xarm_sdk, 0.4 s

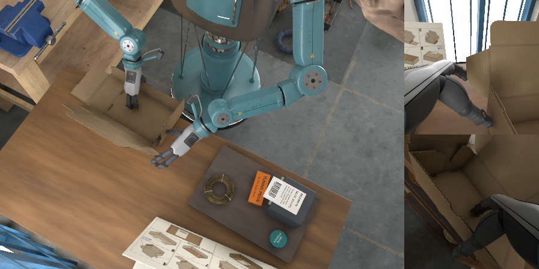R 446 -123 27, -18 1 -98, 97 18 -17, 89, tips 15 -6 124, 21 98 125, 4 99 125. L 611 71 109, 20 -67 -71, -98 -14 -15, 96, tips 16 12 123, 21 -106 124, 4 -106 125. Base. Camera 952 346 1252, -35 -15 -92, -46 89 3
right.set_servo_cartesian([445.7, -123.2, 26.8, -170.1, -2.1, 100.0])
right.set_gripper_position(788)
right.move_thumb(14.6, -5.6, 124.5)
right.move_index(21.0, 97.9, 125.2)
right.move_middle(4.1, 98.8, 125.4)
left.set_servo_cartesian([611.4, 70.5, 108.8, -168.3, -43.2, -89.8])
left.set_gripper_position(850)
left.move_thumb(15.6, 11.8, 122.9)
left.move_index(20.9, -105.7, 124.2)
left.move_middle(3.5, -106.1, 124.7)
base.move(0.0, 0.0, 0.0)

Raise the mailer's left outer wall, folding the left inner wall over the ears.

right.set_servo_cartesian([440.2, -125.1, 18.0, -166.7, -2.4, 99.9])
right.set_gripper_position(640)
right.move_thumb(14.6, -2.6, 124.4)
right.move_index(21.1, 97.2, 125.5)
right.move_middle(5.1, 91.1, 126.9)
left.set_servo_cartesian([608.0, 68.0, 108.8, -167.4, -43.4, -90.0])
left.move_thumb(17.5, 12.0, 122.9)
left.move_index(21.8, -105.3, 124.0)
left.move_middle(3.6, -106.3, 124.7)
base.move(-0.1, 0.1, 0.0)
